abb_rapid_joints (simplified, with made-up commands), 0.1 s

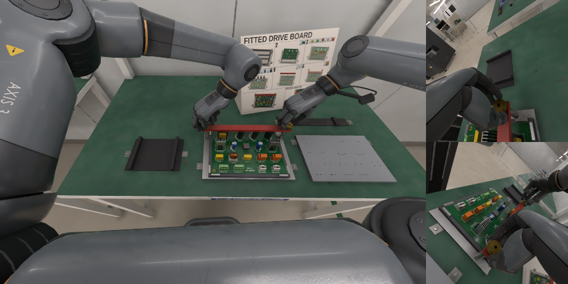R joints 72 100 -73 115 139 -70 -79, 446 -295 85, 1 0 -100, -17 99 0, 25, tips 15 26 123, 26 69 124, 6 65 123, -13 41 58. L joints 111 26 -105 77 -63 105 -6, 460 2 87, 1 0 -100, 37 -93 1, 25, tips 17 -27 123, 26 -69 125, 6 -67 124, -13 -40 60. Torso joints 544. Base. Head -3 56. Camera 121 -5 475, 56 -3 -83, -5 -100 0
T_ROB_R: MoveAbsJ [71.5,100.5,-72.7,114.8,139.1,-70.3,-79.2], v10, fine, tool0;
T_ROB_R: g_MoveTo 24.6;
T_ROB_R: Set_thumb [15.2,25.9,123.2];
T_ROB_R: Set_index [25.5,68.9,124.5];
T_ROB_R: Set_middle [5.6,65.2,123.2];
T_ROB_R: Set_ring [-13.4,41.2,58.2];
T_ROB_L: MoveAbsJ [110.9,25.8,-105.5,76.8,-63.1,104.6,-5.9], v10, fine, tool0;
T_ROB_L: g_MoveTo 25.0;
T_ROB_L: Set_thumb [16.6,-26.7,123.4];
T_ROB_L: Set_index [25.5,-69.2,124.7];
T_ROB_L: Set_middle [5.6,-67.2,124.4];
T_ROB_L: Set_ring [-13.3,-40.3,59.6];
Set_torso [544.5];
Set_base [0.0,0.0,0.0];
Set_head [-2.7,56.2];

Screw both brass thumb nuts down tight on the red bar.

T_ROB_R: MoveAbsJ [75.0,91.5,-74.0,108.1,137.9,-86.4,-97.1], v400, fine, tool0;
T_ROB_R: g_MoveTo 27.9;
T_ROB_R: Set_thumb [14.9,24.1,122.2];
T_ROB_R: Set_index [25.4,70.1,124.4];
T_ROB_R: Set_middle [5.6,66.5,123.2];
T_ROB_R: Set_ring [-13.4,41.2,58.3];
T_ROB_L: MoveAbsJ [107.2,26.8,-105.6,71.3,-53.3,105.4,11.3], v300, fine, tool0;
T_ROB_L: g_MoveTo 30.0;
T_ROB_L: Set_thumb [16.8,-24.4,123.5];
T_ROB_L: Set_index [25.4,-72.0,124.7];
T_ROB_L: Set_middle [5.6,-68.9,124.3];
T_ROB_L: Set_ring [-13.3,-40.2,60.7];
